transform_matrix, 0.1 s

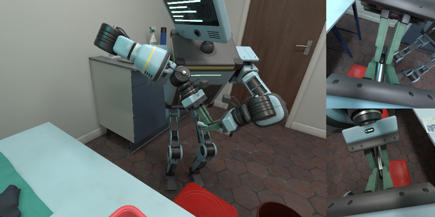R 480 -80 872, 45 50 -74, 74 -67 0, 12. L 485 -73 841, -51 -57 -65, -75 67 1, 23. Camera 1066 -348 1222, -89 13 -44, 13 99 3
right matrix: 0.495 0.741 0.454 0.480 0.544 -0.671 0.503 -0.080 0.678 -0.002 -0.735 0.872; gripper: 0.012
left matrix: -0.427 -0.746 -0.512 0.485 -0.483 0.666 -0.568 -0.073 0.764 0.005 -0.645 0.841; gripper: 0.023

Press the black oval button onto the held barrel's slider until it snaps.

right matrix: 0.497 0.741 0.452 0.480 0.546 -0.672 0.500 -0.080 0.674 -0.002 -0.738 0.865; gripper: 0.000
left matrix: -0.425 -0.746 -0.513 0.485 -0.480 0.666 -0.571 -0.073 0.767 0.004 -0.641 0.843; gripper: 0.000
